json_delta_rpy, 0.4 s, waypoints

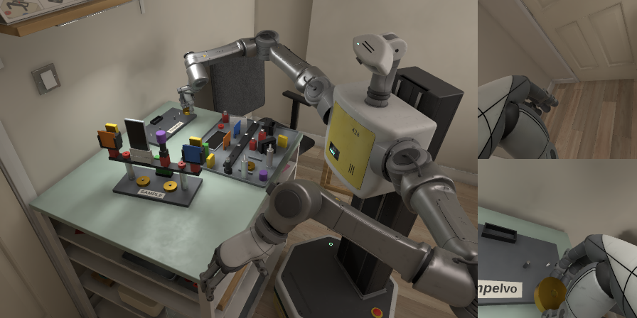R 516 -673 82, -1 -2 -100, 23 -97 1, 41, tips 14 22 134, 26 79 135, 6 78 135, -11 46 60. L 604 338 233, 0 0 -100, -100 0 0, 104, tips 9 10 133, 25 -112 135, 6 -113 135, -11 -113 131. Base. Camera 729 742 872, -25 -75 -61, -95 31 0

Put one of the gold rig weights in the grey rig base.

{"right": {"position": {"x": 0.1, "y": 0.3, "z": 0.8}, "rotation": {"roll": 0.0, "pitch": -0.1, "yaw": 0.0}, "grip": 0.25, "thumb": {"thumb_x": 2.0, "thumb_y": 29.9, "thumb_z": -8.9}, "index": {"index_x": -1.9, "index_y": -16.5, "index_z": -3.9}, "middle": {"middle_x": 0.3, "middle_y": -15.2, "middle_z": -4.9}, "ring": {"ring_x": 0.0, "ring_y": 0.0, "ring_z": -0.1}}, "left": {"position": {"x": 0.0, "y": 0.9, "z": -0.9}, "rotation": {"roll": 0.0, "pitch": 0.1, "yaw": 0.0}}, "base": {"forward": 1.8, "left": -19.0, "turn_left": 4.4}}
